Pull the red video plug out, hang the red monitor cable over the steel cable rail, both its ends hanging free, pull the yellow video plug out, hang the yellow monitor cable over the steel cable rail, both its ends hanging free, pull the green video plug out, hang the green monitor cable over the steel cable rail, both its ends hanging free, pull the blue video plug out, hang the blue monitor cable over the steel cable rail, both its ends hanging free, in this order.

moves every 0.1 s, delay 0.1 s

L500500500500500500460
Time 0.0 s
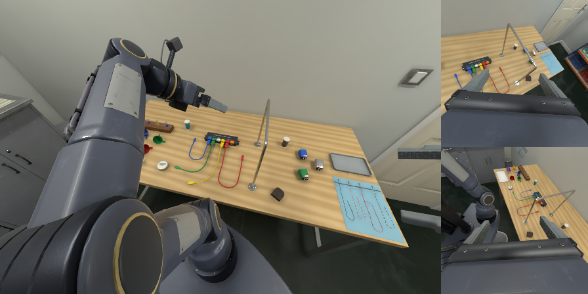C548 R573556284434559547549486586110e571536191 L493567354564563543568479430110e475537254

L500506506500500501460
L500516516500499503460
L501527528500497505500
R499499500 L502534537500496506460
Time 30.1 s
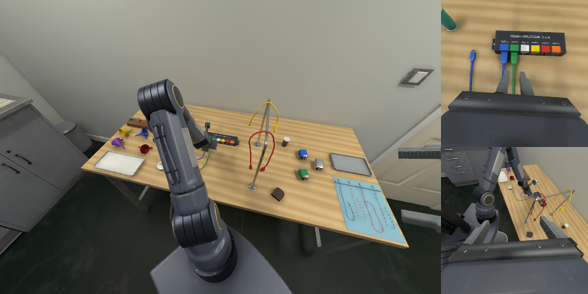C548 R573556284434559547549486586110e571535191 L483675409513579560597502476022e459559342

L501509505501499497500
hold
hold
hold
hold
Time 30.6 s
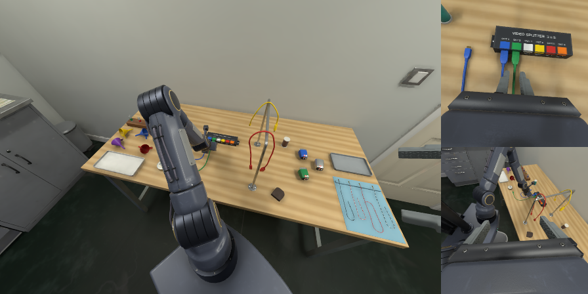C548 R573556284434559547549486586110e571535191 L484677410514578561597500477022e457561344

hold
L500499498
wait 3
L502505506
L504511513
L505511515
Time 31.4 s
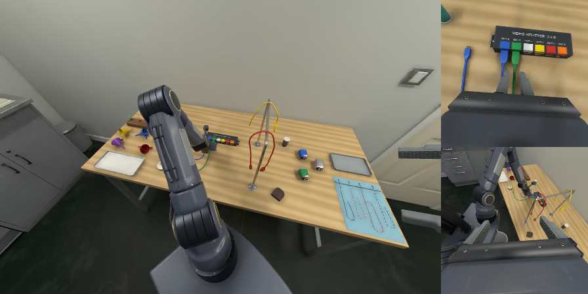C548 R573556284434559547549486586110e571536191 L484679412514578561597500477022e458564347

L504507514
L503503512
L503501511
L502501511
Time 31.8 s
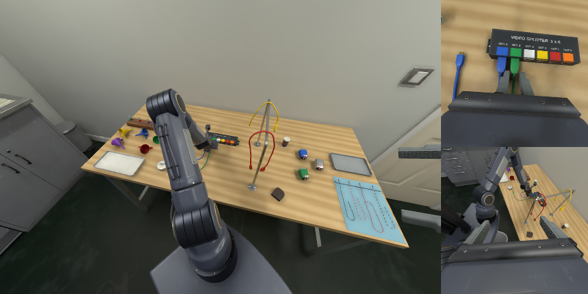C548 R573556284434559547549486586110e571535191 L486682418514578561597500477022e460567350

L502500510
L502500506500500500478
hold
L500499499
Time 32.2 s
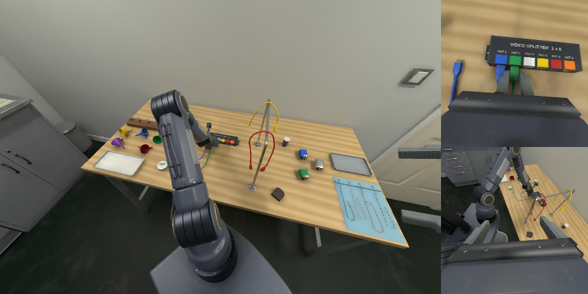C548 R573556284434559547549486586110e571535191 L487683422514578561597500477022e462568351

hold
hold
L500499499
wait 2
L498499492
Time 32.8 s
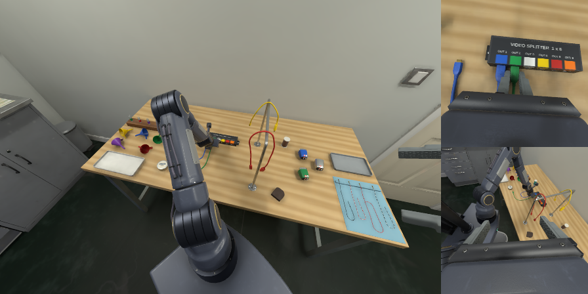C548 R573556284434559547549486586110e571535191 L486683422514578561597500477019e462569351

L497498485
L495492478500502501500
L495482476500505503500
L496464487502509507500
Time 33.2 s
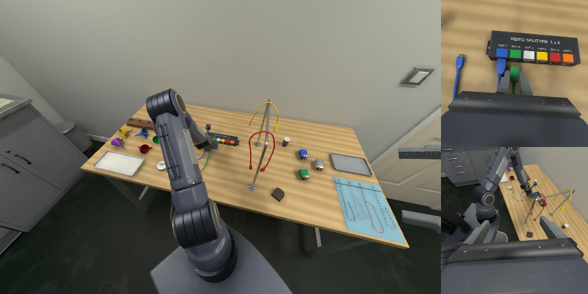C548 R573556284434559547549486586110e571536191 L485678415515578561596503472019e459564347

L500451495502512510500
L506444496502514511500
L512445494502515510500
L517446492502516509500
